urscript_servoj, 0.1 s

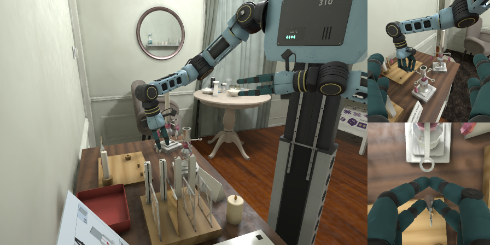R joints 15 43 -20 73 54 -91 -59, 399 -399 927, -22 13 -97, 49 87 0, 0, tips 19 -6 131, 19 7 130, -19 13 131, -19 -11 131. L joints 2 36 -50 134 -110 34 -134, 267 -98 1188, 7 -98 -18, -100 -8 0, 112, tips 19 66 131, 19 -66 131, -19 -66 131, -19 66 131. Torso joints 920. Base. Camera 926 262 1306, -66 -68 -32, -71 70 0
servoj([0.2640, 0.7564, -0.3490, 1.2764, 0.9463, -1.5959, -1.0251]) # right
rq_move(255) # right
set_thumb([0.019, -0.006, 0.131]) # right
set_index([0.019, 0.007, 0.130]) # right
set_middle([-0.019, 0.013, 0.131]) # right
set_ring([-0.019, -0.011, 0.131]) # right
servoj([0.0413, 0.6324, -0.8785, 2.3373, -1.9269, 0.5886, -2.3348]) # left
rq_move(0) # left
set_thumb([0.019, 0.066, 0.131]) # left
set_index([0.019, -0.066, 0.131]) # left
set_middle([-0.019, -0.066, 0.131]) # left
set_ring([-0.019, 0.066, 0.131]) # left
set_torso([0.920])
set_base([0.000, 0.000, 0.0000])

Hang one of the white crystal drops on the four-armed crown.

servoj([0.1933, 0.7498, -0.3448, 1.2998, 0.9350, -1.5319, -0.9990]) # right
set_thumb([0.019, -0.004, 0.130]) # right
set_index([0.019, 0.004, 0.129]) # right
set_middle([-0.019, 0.007, 0.130]) # right
set_ring([-0.019, -0.005, 0.129]) # right
servoj([0.0406, 0.6327, -0.8791, 2.3379, -1.9267, 0.5878, -2.3361]) # left
set_base([0.000, 0.000, -0.0001])
